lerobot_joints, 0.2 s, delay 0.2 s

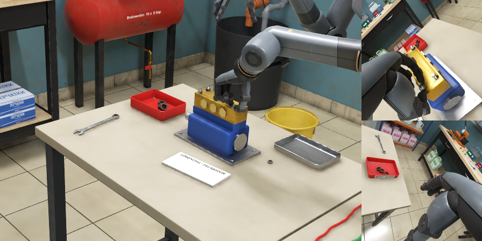R joints 9 10 -17 135 -1 -106 22, 479 -174 263, 0 0 -100, 100 0 0, 96, tips 17 -13 122, 29 106 123, 6 107 125, -18 107 121. L joints 9 71 -22 115 83 -53 -25, 502 280 139, -2 0 -100, -59 81 1, 8, tips 17 -29 108, 25 -63 109, 6 -44 75, -13 -41 66. Torso joints 739. Base. Camera 634 1745 787, 0 -90 -43, -100 -3 5
{"right_j1.pos": 9.4, "right_j2.pos": 9.6, "right_j3.pos": -17.5, "right_j4.pos": 135.0, "right_j5.pos": -1.4, "right_j6.pos": -106.2, "right_j7.pos": 21.8, "right_grip.pos": 100, "right_thumb_x.pos": 16.9, "right_thumb_y.pos": -12.7, "right_thumb_z.pos": 121.9, "right_index_x.pos": 29.1, "right_index_y.pos": 106.0, "right_index_z.pos": 123.5, "right_middle_x.pos": 5.6, "right_middle_y.pos": 107.0, "right_middle_z.pos": 124.6, "right_ring_x.pos": -18.0, "right_ring_y.pos": 106.8, "right_ring_z.pos": 121.1, "left_j1.pos": 9.0, "left_j2.pos": 70.6, "left_j3.pos": -22.3, "left_j4.pos": 115.2, "left_j5.pos": 82.7, "left_j6.pos": -53.4, "left_j7.pos": -25.2, "left_grip.pos": 8, "left_thumb_x.pos": 17.0, "left_thumb_y.pos": -29.1, "left_thumb_z.pos": 107.6, "left_index_x.pos": 25.5, "left_index_y.pos": -63.4, "left_index_z.pos": 108.6, "left_middle_x.pos": 5.6, "left_middle_y.pos": -43.6, "left_middle_z.pos": 74.6, "left_ring_x.pos": -13.1, "left_ring_y.pos": -40.6, "left_ring_z.pos": 66.3, "t1.pos": 738.6, "forward.pos": 0.0, "left.pos": 0.0, "turn_left.pos": 0.0}

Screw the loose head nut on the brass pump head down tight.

{"right_j1.pos": 9.4, "right_j2.pos": 9.6, "right_j3.pos": -17.5, "right_j4.pos": 135.0, "right_j5.pos": -1.5, "right_j6.pos": -106.0, "right_j7.pos": 21.8, "right_grip.pos": 100, "right_thumb_x.pos": 16.8, "right_thumb_y.pos": -12.7, "right_thumb_z.pos": 121.9, "right_index_x.pos": 29.1, "right_index_y.pos": 105.9, "right_index_z.pos": 123.5, "right_middle_x.pos": 5.6, "right_middle_y.pos": 107.0, "right_middle_z.pos": 124.6, "right_ring_x.pos": -18.0, "right_ring_y.pos": 106.8, "right_ring_z.pos": 121.1, "left_j1.pos": -1.6, "left_j2.pos": 62.3, "left_j3.pos": -21.9, "left_j4.pos": 125.4, "left_j5.pos": 33.5, "left_j6.pos": -58.0, "left_j7.pos": 37.7, "left_grip.pos": 1, "left_thumb_x.pos": 17.0, "left_thumb_y.pos": -33.0, "left_thumb_z.pos": 107.6, "left_index_x.pos": 24.5, "left_index_y.pos": -58.4, "left_index_z.pos": 108.6, "left_middle_x.pos": 5.6, "left_middle_y.pos": -43.6, "left_middle_z.pos": 74.0, "left_ring_x.pos": -13.2, "left_ring_y.pos": -40.6, "left_ring_z.pos": 65.7, "t1.pos": 738.9, "forward.pos": -0.1, "left.pos": 0.0, "turn_left.pos": 0.0}
